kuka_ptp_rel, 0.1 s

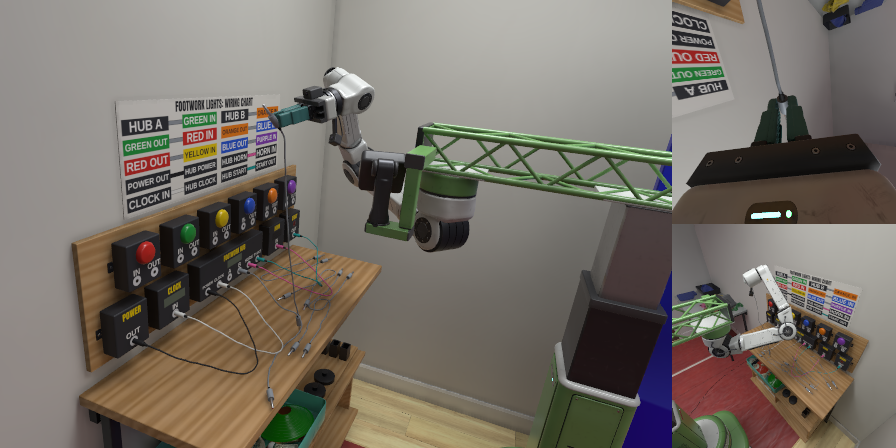R joints 40 96 -33 113 -86 69 -157, 688 205 636, 46 85 -26, -88 48 0, 13. Torso joints 414. Base. Camera 210 1095 753, 32 -89 -33, -92 -37 9

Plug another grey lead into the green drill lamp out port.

PTP_REL {A1 -1.48, A2 -0.37, A3 1.44, A4 -2.21, A5 0.83, A6 -2.03, A7 -2.42}
GRIP(0.0)
